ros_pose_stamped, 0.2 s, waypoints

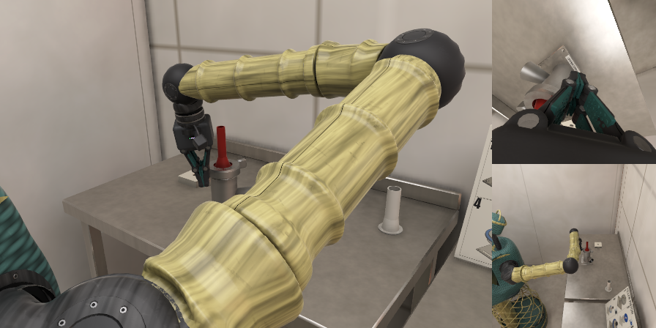R 752 -119 150, 19 -8 -98, -14 98 -11, 0. Base. Camera -162 -363 545, 92 14 -36, 14 -99 -3
pose: {position: {x: 0.7522, y: -0.1193, z: 0.1504}, orientation: {x: -0.076, y: 0.992, z: -0.047, w: 0.090}}
gripper: {position: 0.0000}
base: {forward: 0.0000, left: 0.0000, turn_left: 0.000}

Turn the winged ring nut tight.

pose: {position: {x: 0.7793, y: -0.0957, z: 0.1504}, orientation: {x: -0.082, y: 0.992, z: -0.080, w: 0.054}}
